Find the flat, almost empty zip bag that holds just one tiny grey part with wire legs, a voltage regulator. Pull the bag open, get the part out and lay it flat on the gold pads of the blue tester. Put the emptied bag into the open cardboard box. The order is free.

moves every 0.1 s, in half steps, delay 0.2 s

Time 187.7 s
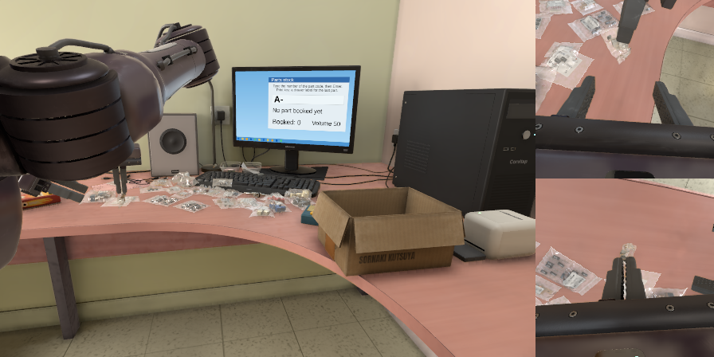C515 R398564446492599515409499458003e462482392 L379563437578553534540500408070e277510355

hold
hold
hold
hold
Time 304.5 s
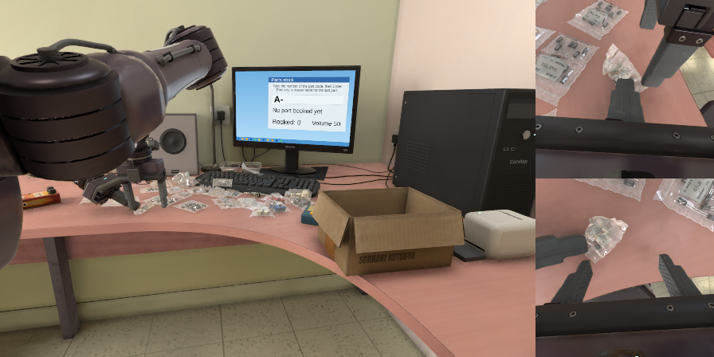C515 R417574442507600505600493495080e466483391 L407577450585552493492500400000e320506384

hold
hold
hold
hold
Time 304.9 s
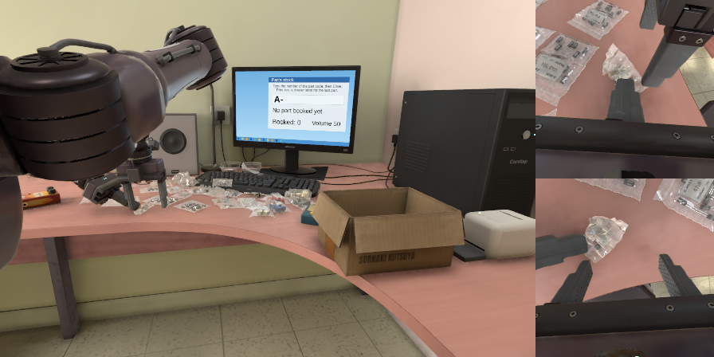C515 R417574442507600505600493495080e466483391 L407577450585552493492500400000e320506384

hold
hold
hold
hold
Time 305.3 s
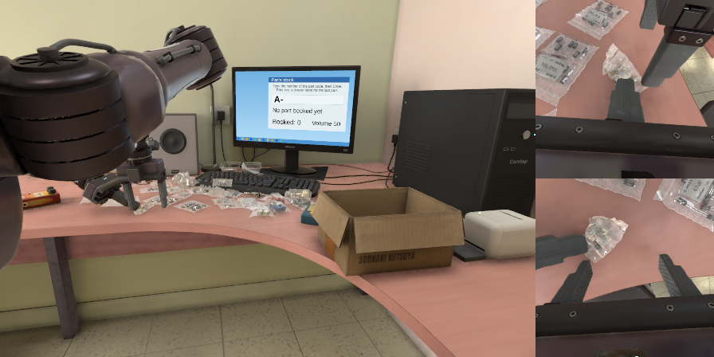C515 R417574442507600505600493495080e466483391 L407577450585552493492500400000e320506384

hold
hold
hold
hold
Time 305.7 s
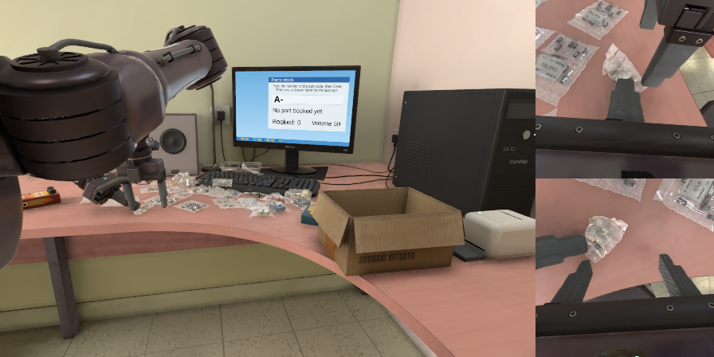C515 R417574442507600505600493495080e466483391 L407577450585552493492500400000e320506384

hold
hold
hold
hold
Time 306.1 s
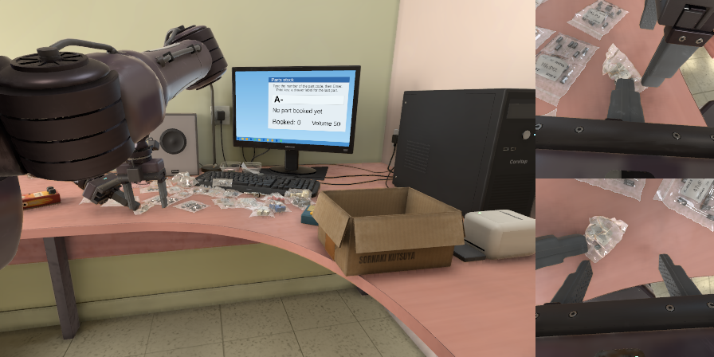C515 R417574442507600505600493495080e466483391 L407577450585552493492500400000e320506384

hold
hold
hold
hold
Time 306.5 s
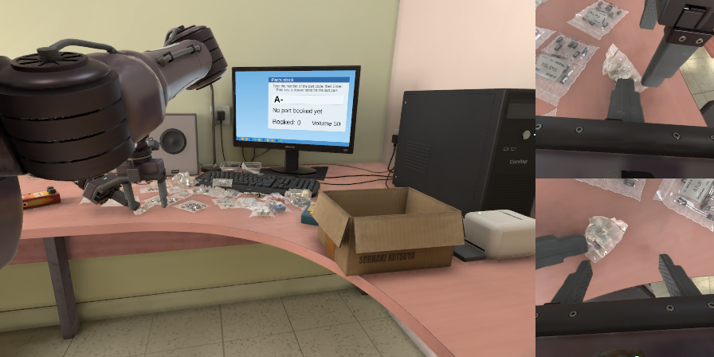C515 R417574442507600505600493495080e466483391 L407577450585552493492500400000e320506384

hold
hold
hold
hold
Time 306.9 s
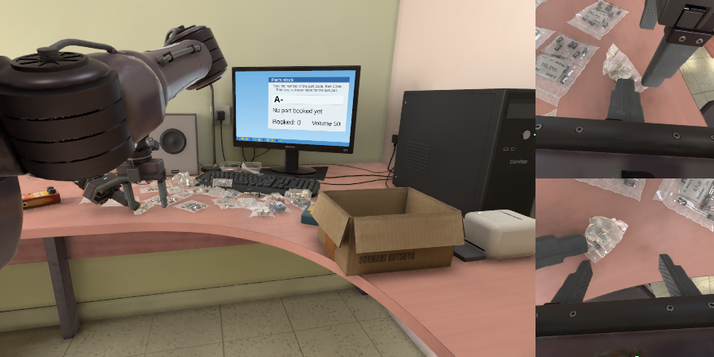C515 R417574442507600505600493495080e466483391 L407577450585552493492500400000e320506384

hold
hold
hold
hold
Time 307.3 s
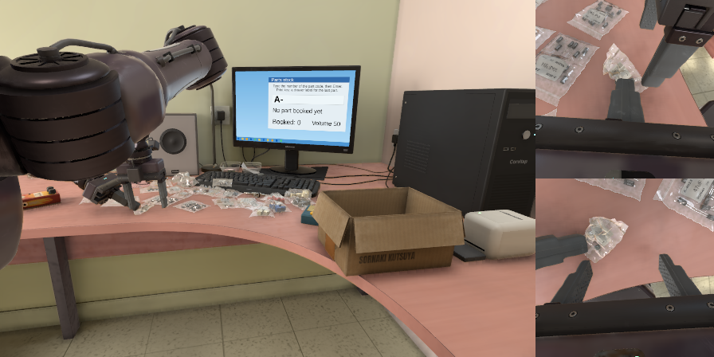C515 R417574442507600505600493495080e466483391 L407577450585552493492500400000e320506384

hold
hold
hold
hold
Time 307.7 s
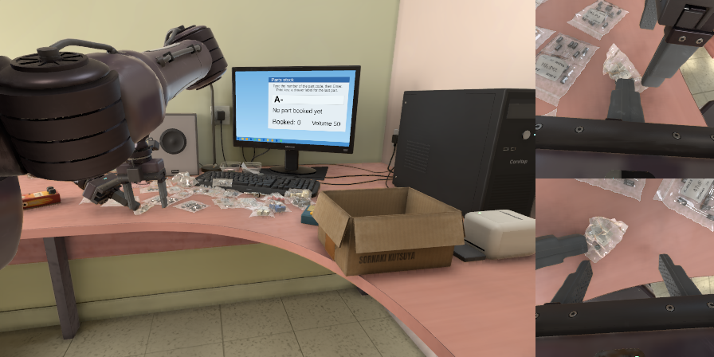C515 R417574442507600505600493495080e466483391 L407577450585552493492500400000e320506384

hold
hold
hold
hold
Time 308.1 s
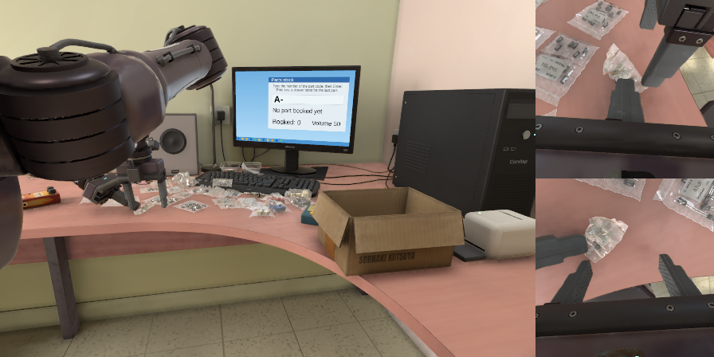C515 R417574442507600505600493495080e466483391 L407577450585552493492500400000e320506384

hold
hold
hold
hold
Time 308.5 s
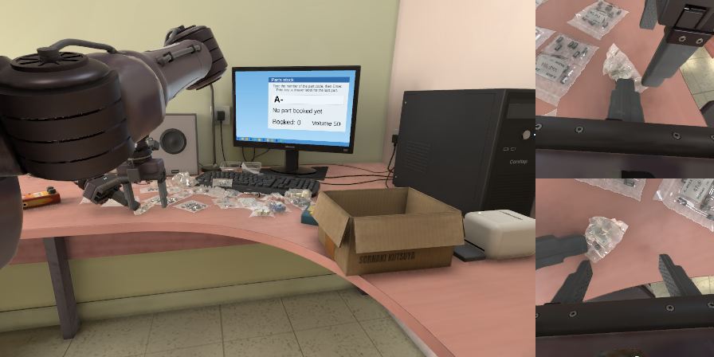C515 R417574442507600505600493495080e466483391 L407577450585552493492500400000e320506384

hold
hold
hold
hold
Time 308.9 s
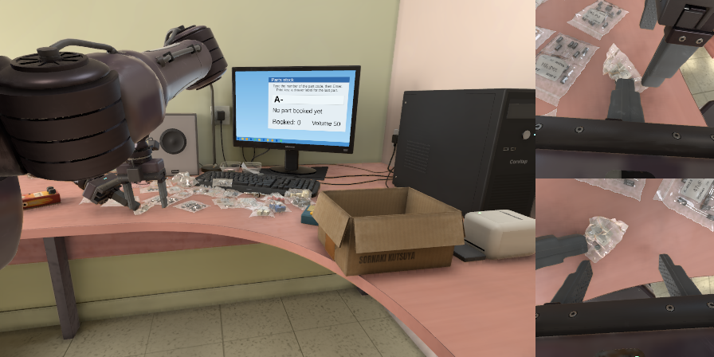C515 R417574442507600505600493495080e466483391 L407577450585552493492500400000e320506384

hold
hold
hold
hold
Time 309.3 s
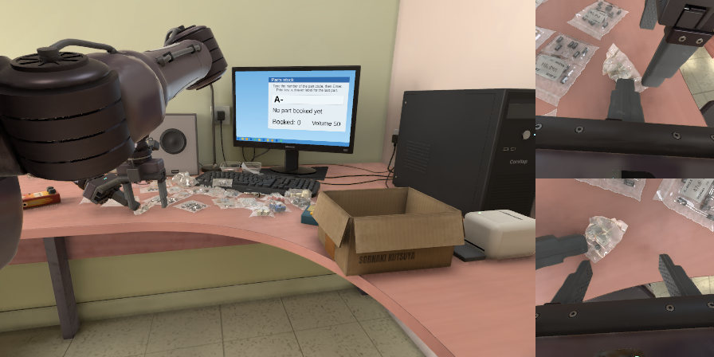C515 R417574442507600505600493495080e466483391 L407577450585552493492500400000e320506384

R502492502500516504460e494492499
R504484504499530506460e494486497
R503482506499534506460e498494498
R501482506501536506500
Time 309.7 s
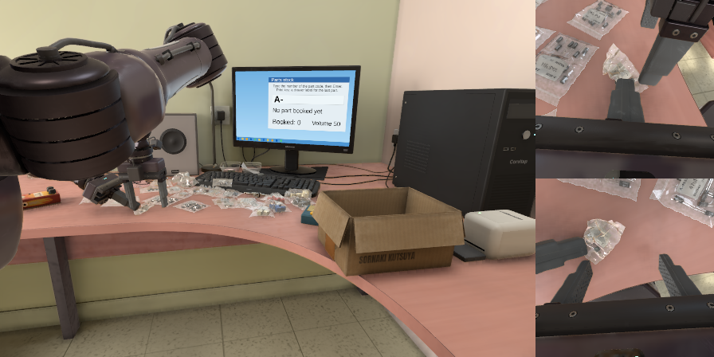C515 R418573443505600504599495484080e466481391 L407577450585552493492500400000e320505384

R501486506501536506500
R502490504499534506469e498498500
R500492502500534504500e490490499
R498492502500536502500
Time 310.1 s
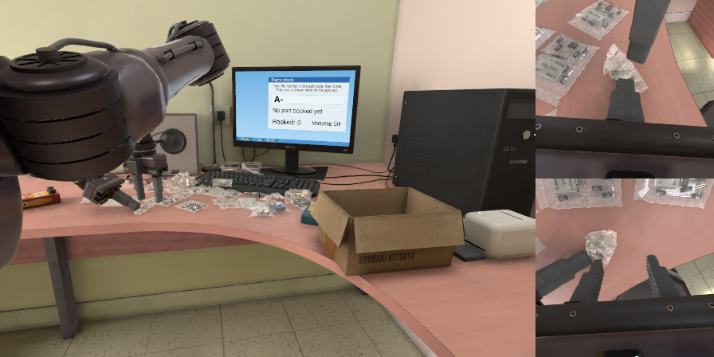C515 R418570444502600503590500457040e467480390 L407577450585552493492500400000e320506384

R498496502500536500500
R496500502498536500500e483502504
R496500502498534502500
R496498502500534502500e485502504
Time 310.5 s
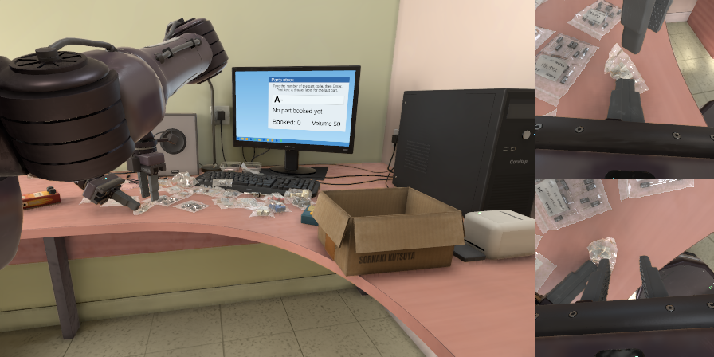C515 R417569445502600502575500434035e465480391 L407577450585552493492500400000e320505384

R496500500500536500500
R496500502500536500500
R496500502500534500500e485504504
R498500500498534500500e482496502
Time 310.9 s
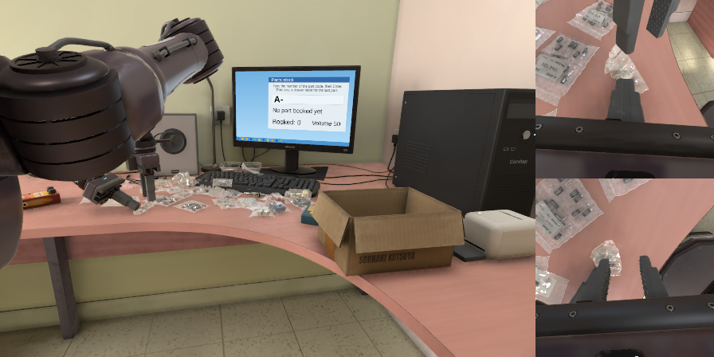C515 R416569446502600501554500416035e464480391 L407577450585552493492500400000e320506384

R496498502498536502500
R496500502500536502500
R498500500500534500500
R498500500500534500500e486502502
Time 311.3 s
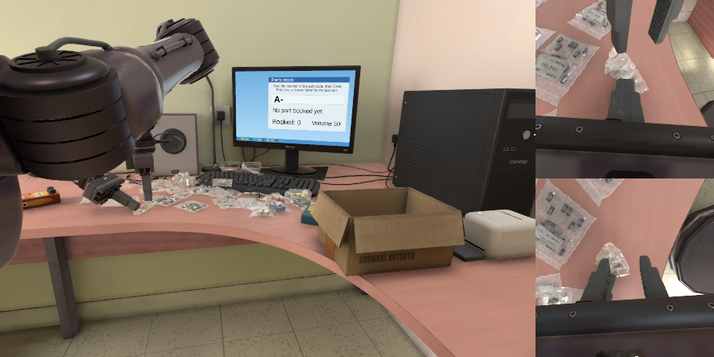C515 R416569447501600499526499403035e462481392 L407577450585552493492500400000e320505384

R496500502500536502500e482496502
R496498502498536502500
R496498502498534500500
R496500500500534500500
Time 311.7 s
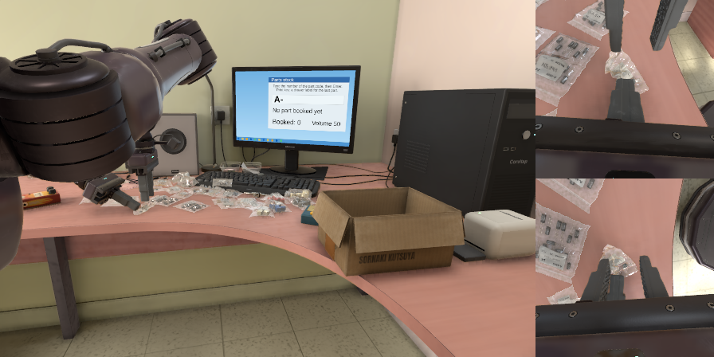C515 R415569447500600498498498400035e460480392 L407577450585552493492500400000e320506384

R496500500500536500500e490504503
R496500500500536502500e486496502
R496498502500534502500
R498498502498534500500
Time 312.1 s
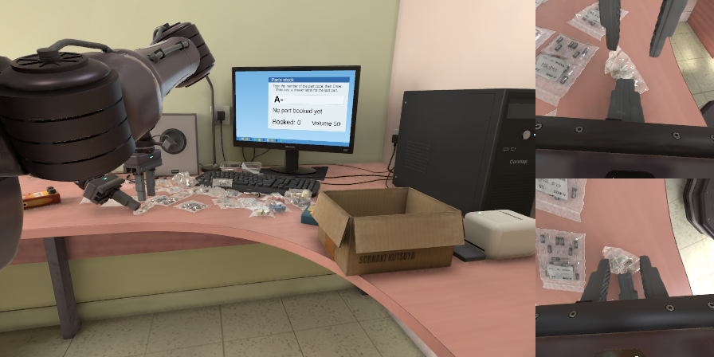C515 R414569448499600497471497404035e459481392 L407577450585552493492500400000e320505384

R498500502498536500500
R496500500500536502500e492506503
R496500500500536502500
R496500502500532500500e488502503
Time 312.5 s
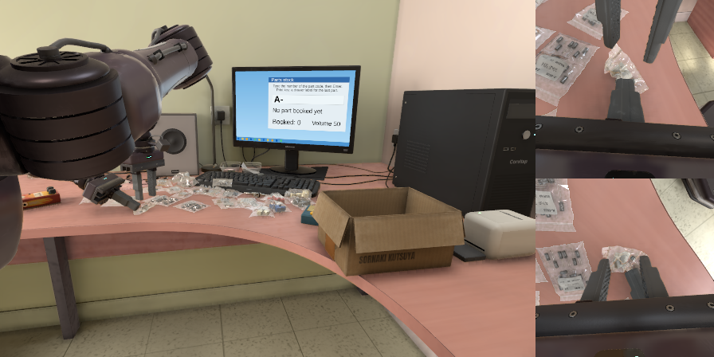C515 R413570449498600497449496414035e459482392 L407577450585552493492500400000e320506384

R498508500500520500500
R498514498
R500520498
R500518498500498500504
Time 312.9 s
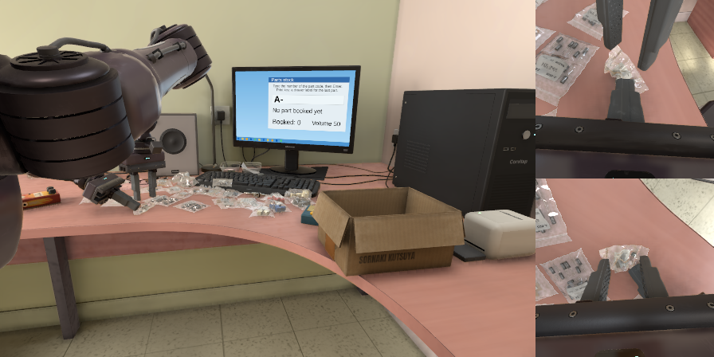C515 R412571449498600497436496424035e458483393 L407577450585552493492500400000e320505384

R502516498
R502512500
R502510500
R502510500
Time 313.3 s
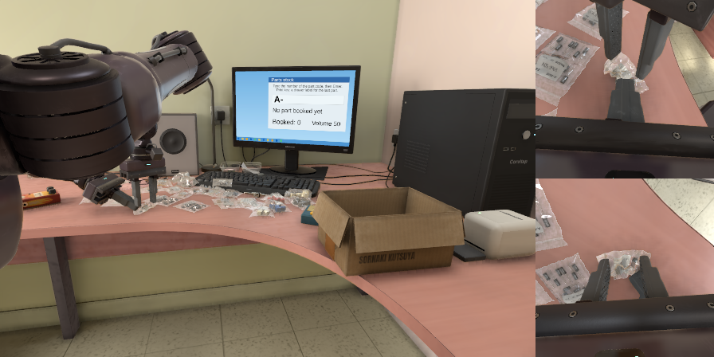C515 R413575449498600497436496423035e458485393 L407577450585552493492500400000e320505384

hold
hold
hold
hold
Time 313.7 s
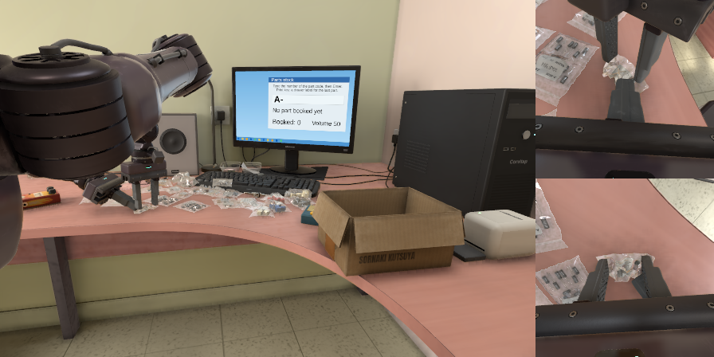C515 R413577449498600497436496423039e458486394 L407577450585552493492500400000e320505384

hold
hold
hold
hold
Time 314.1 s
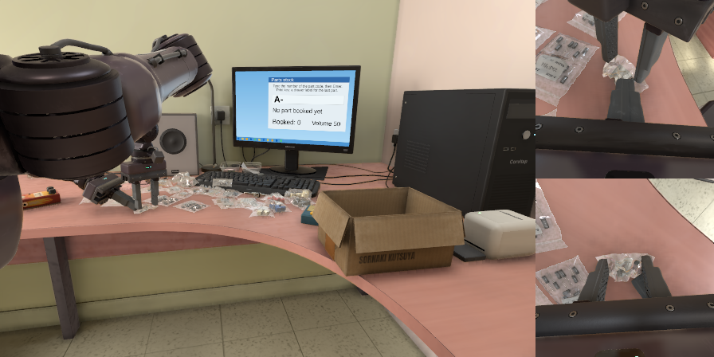C515 R413576449498600497436496423039e458486394 L407577450585552493492500400000e320505384

hold
hold
hold
hold
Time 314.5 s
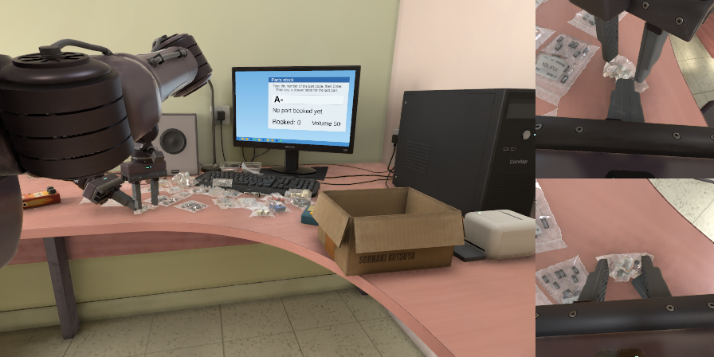C515 R413576449498600497436496423039e458486394 L407577451585552493492500400000e320505384

hold
hold
hold
hold
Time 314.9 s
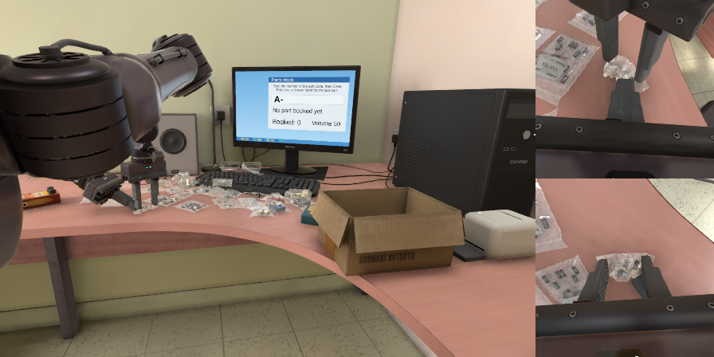C515 R413576449498600497436496423039e458486394 L407577451585552493492500400000e320505384

hold
hold
hold
hold
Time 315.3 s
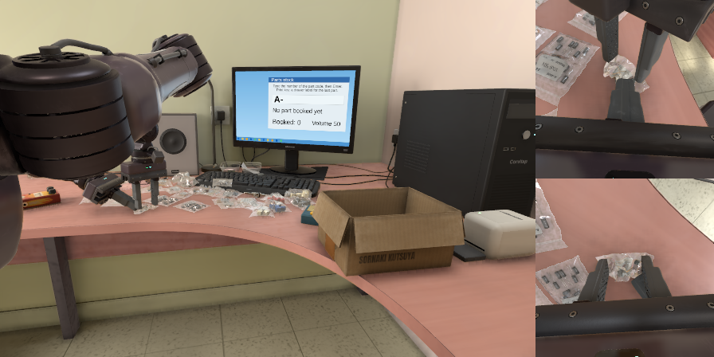C515 R413576449498600497436496423039e458486394 L407577451585552493492500400000e320505384

hold
hold
hold
hold
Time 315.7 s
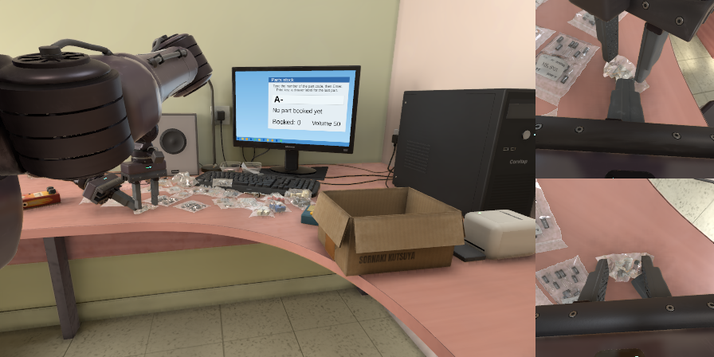C515 R413576449498600497436496423039e458486394 L407577451585552493492500400000e320505384

hold
hold
hold
hold
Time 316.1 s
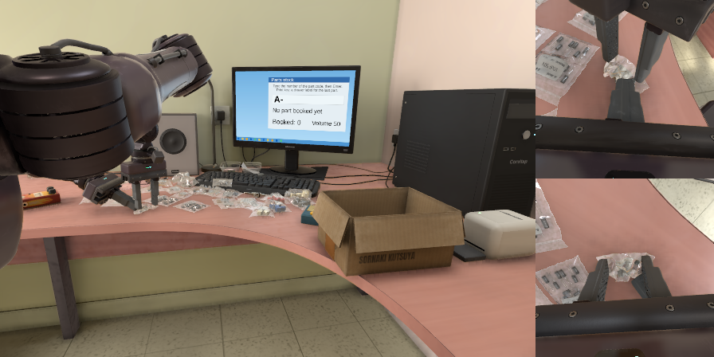C515 R413576449498600497436496423039e458486394 L407577451585552493492500400000e320505384

hold
hold
hold
hold
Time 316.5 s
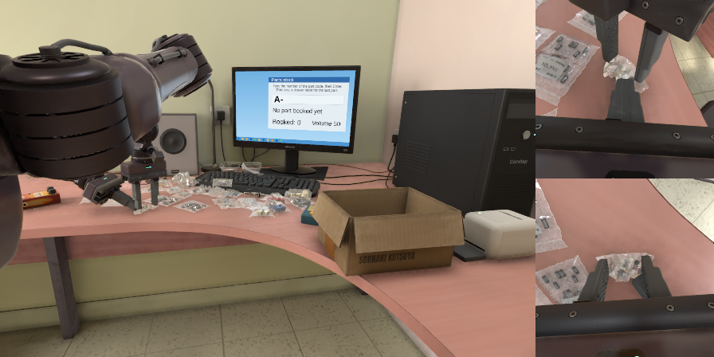C515 R413576449498600497436496423039e458486394 L407577451585552493492500400000e320505384

hold
hold
R500500498500500500505
R500504498
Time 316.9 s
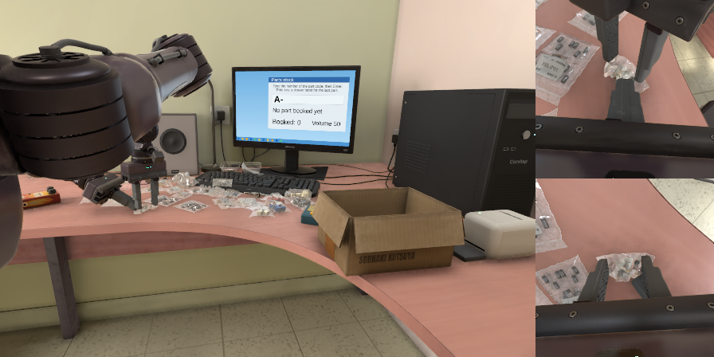C515 R413576449498600497436496423039e458486394 L407577451585552493492500400000e320505384

R500510498
R500510498
R500506496
R500504496
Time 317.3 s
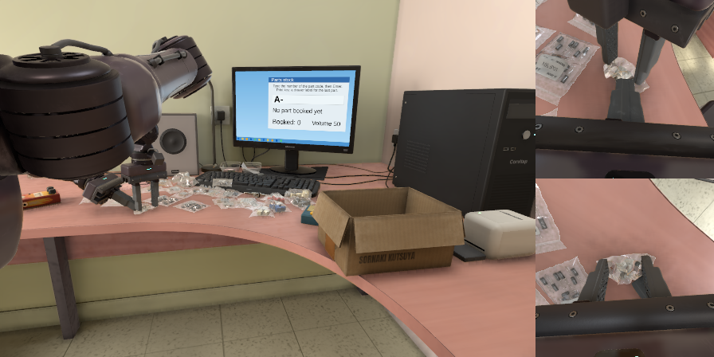C515 R413578450498600497436496423044e458487394 L407577451585552493492500400000e320505384

R500504498
hold
hold
hold
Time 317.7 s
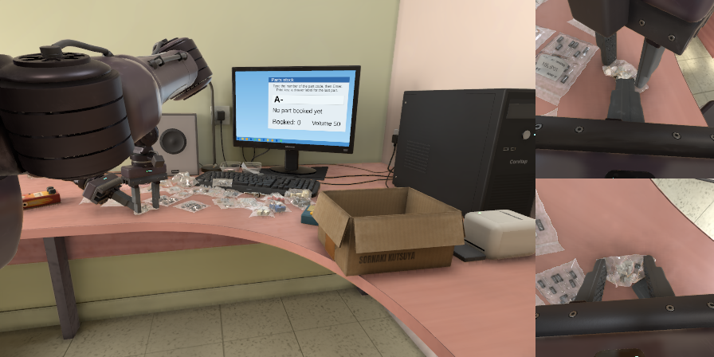C515 R413579449498600497436496423044e458487394 L407577451585553493492500400000e320505384

R500500498500500500496
R502500498
R504500500500500500490
hold
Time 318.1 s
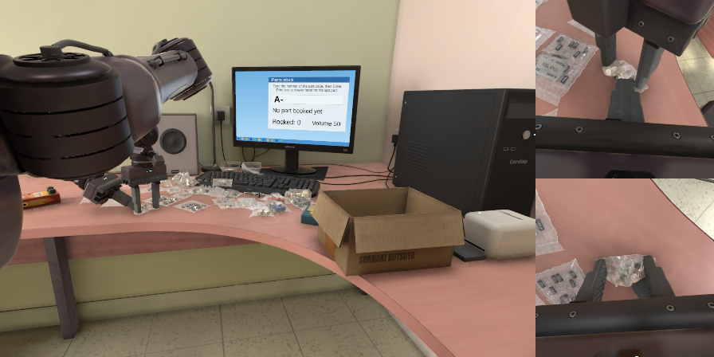C515 R413579450498600497436496423041e458487394 L407577451585552493492500400000e320505384

R502500500498500502497
R504500500
R504500502500500502497
R504500502
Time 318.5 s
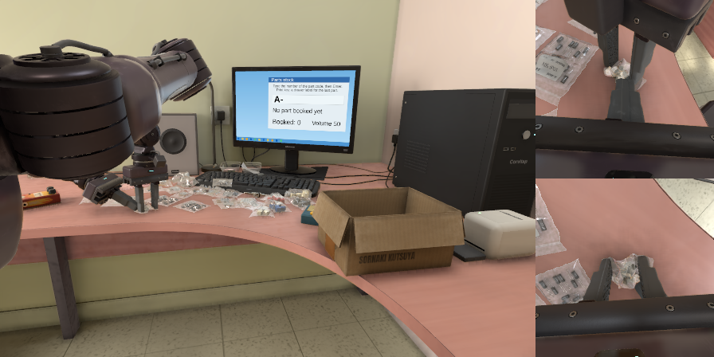C515 R413579450497600496436495423031e458488394 L407577451585552493492500400000e320505384

R504500500498500500500
hold
hold
hold
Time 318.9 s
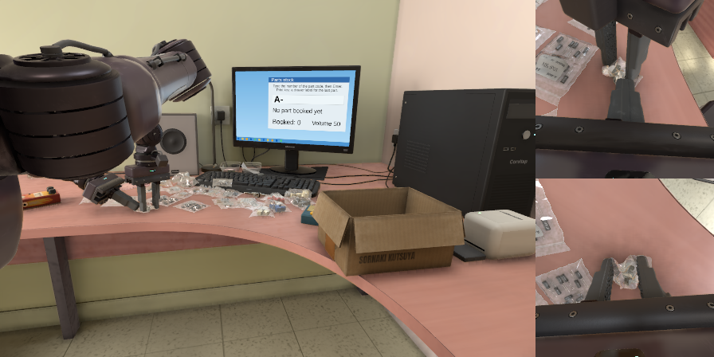C515 R414579451496600495437494423028e457488394 L407577451585552493492500400000e320505384

hold
hold
hold
hold
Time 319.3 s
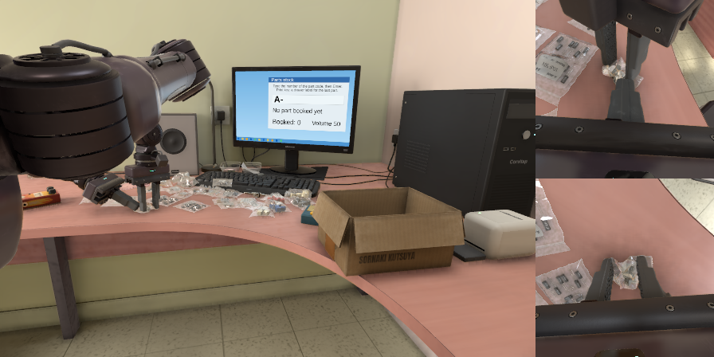C515 R414579451496600495437494423028e457488394 L407577451585552493492500400000e320505384

hold
hold
R500500498
hold
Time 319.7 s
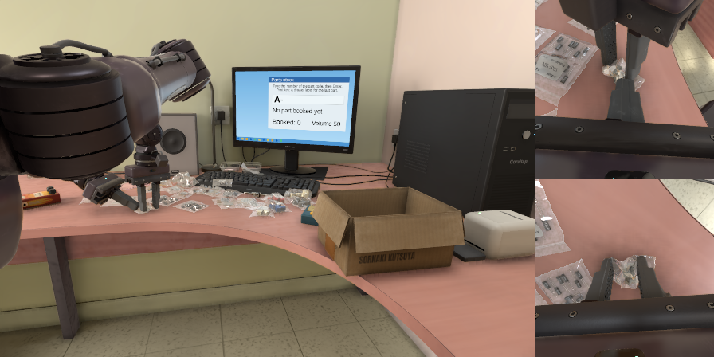C515 R414579451497600495437494423028e457488394 L407577451585552493492500400000e320505384

hold
hold
hold
hold
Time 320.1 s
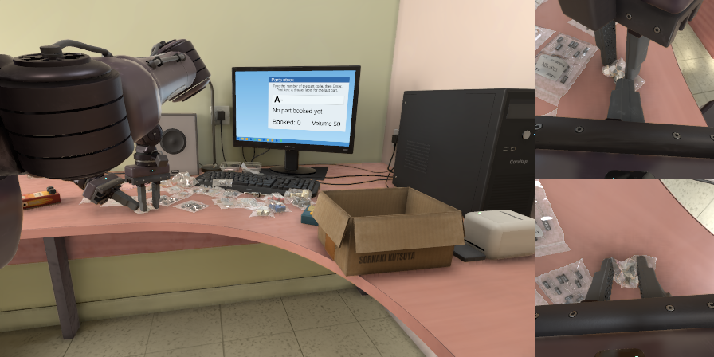C515 R414579451497600495437494423028e457488394 L407577450585552493492500400000e320505384

hold
hold
hold
hold
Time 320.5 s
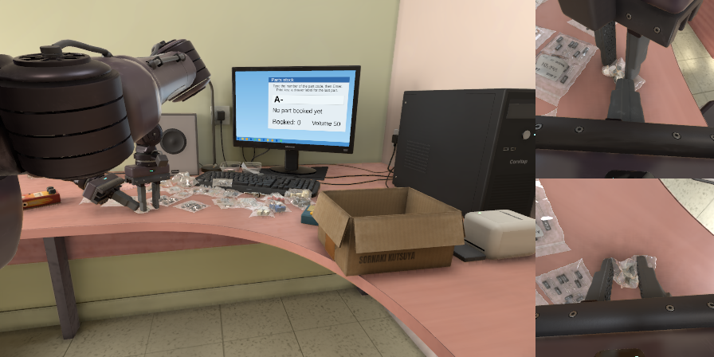C515 R414579451497600495437494423028e457488394 L407577450585552493492500400000e320505384

hold
hold
hold
hold
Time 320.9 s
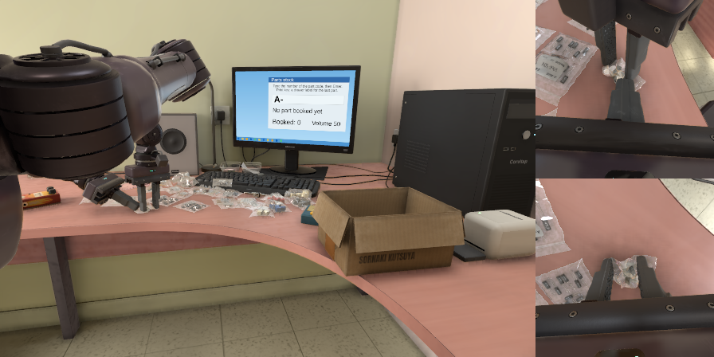C515 R414579451497600495437494423028e457488394 L407577450585552493492500400000e320505384

hold
hold
hold
hold
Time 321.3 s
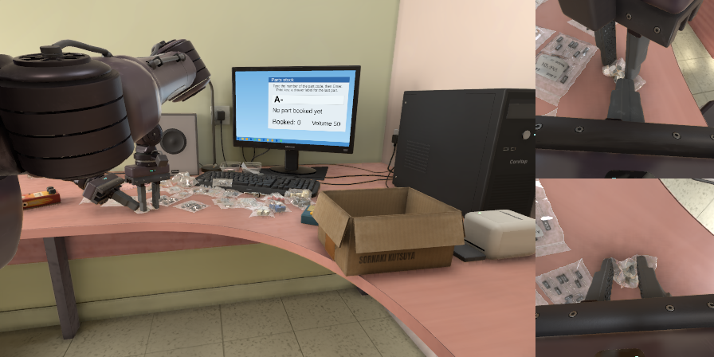C515 R414579451497600495437494423028e457488394 L407577450585552493492500400000e320505384

hold
hold
hold
hold
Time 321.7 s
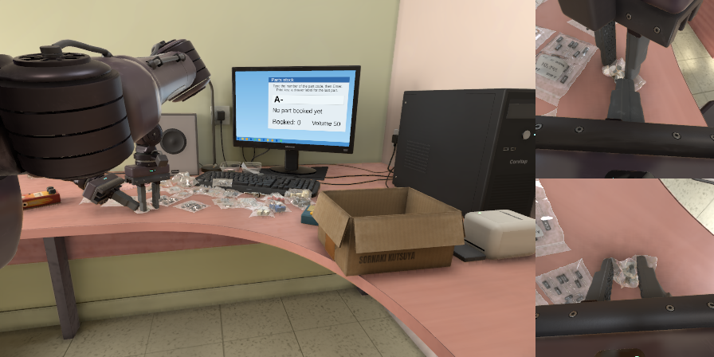C515 R414579451497600495437494423028e457488394 L407577450585552493492500400000e320505384

hold
R502500500502500498505 L496494498
R504500500504500496510 L492482497
R504500500504500496500 L488476499
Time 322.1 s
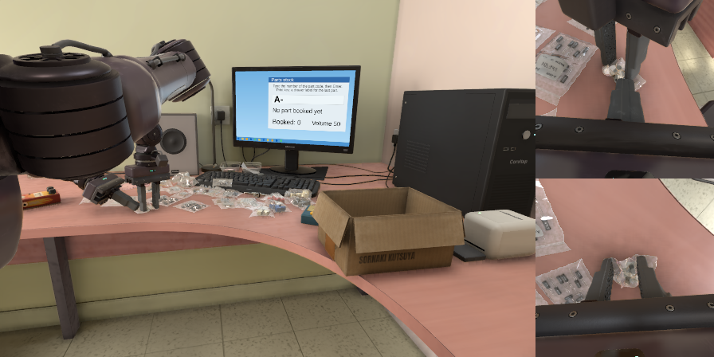C515 R414579451497600496436495423028e457488394 L406576450585553493492500400000e320505384

R504500500 L486476498500500500540
R502500500 L480482498500500500540
L474488497500498498540
R494498495500492500500 L472490497500498496540
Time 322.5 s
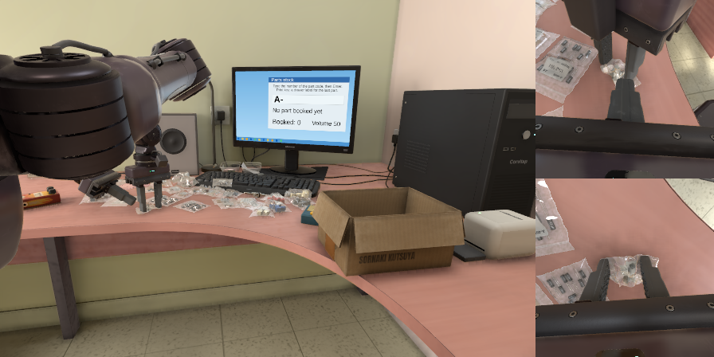C515 R415579452499600497436497423038e457488394 L403572451585553493492500400000e317502383

R489498495500482500500 L472492497500498496540
R487500494500478500500 L474494497500496498540
R487500494500478500500 L476494499500496498540
R485500494500478500500 L480496500502498496540
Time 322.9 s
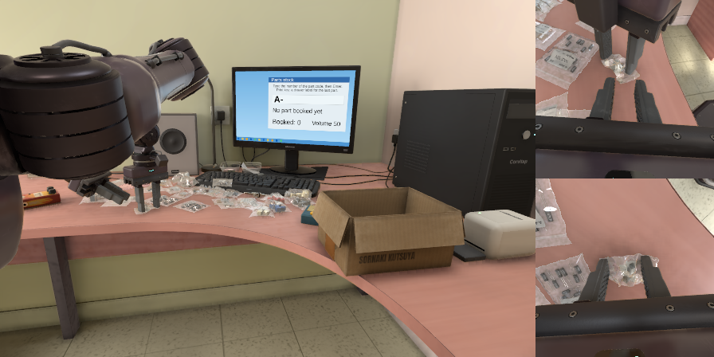C515 R413579451499600497445497416038e456487394 L397571450586551496495500400038e311501381

R487500494500478500500 L484498500506498497540
R487500494500478500500 L490500501506498499540
R487500492500478500500 L494500503506496499527
R487500492500478500500 L494502503508496499500
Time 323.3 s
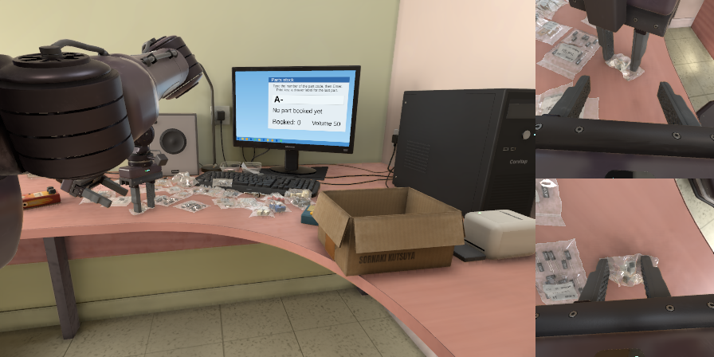C515 R409579451500600497463497407038e453486394 L393570451587549499497504400103e308501380

R487500492500478500500e482494498 L494502501508498499500
R487500492500478500500
R487498492500480500500
R487498494500480502500
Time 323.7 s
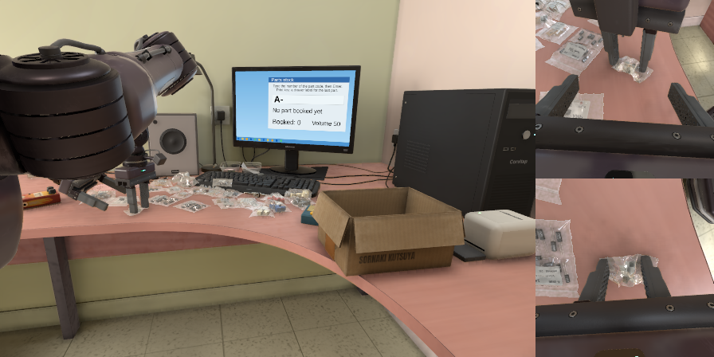C515 R407579449500600497477497403038e450484394 L392571452587548503499508400108e307501380

R487500492500478502500
R487500492500478500500 L500498498
R487500492500480500500
R492500495500488500500
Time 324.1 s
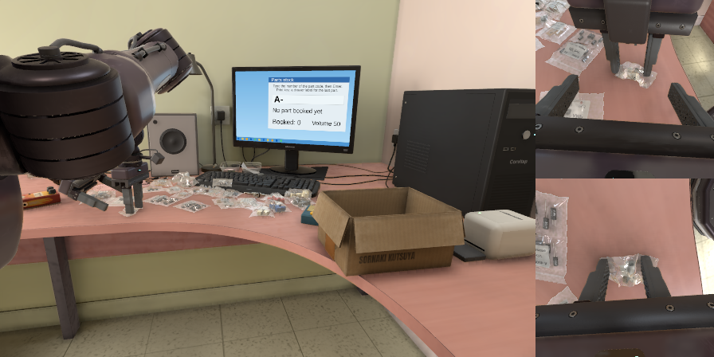C515 R403579448500600497493497400038e448484394 L392571452587548503499508400108e307501380

hold
hold
hold
hold
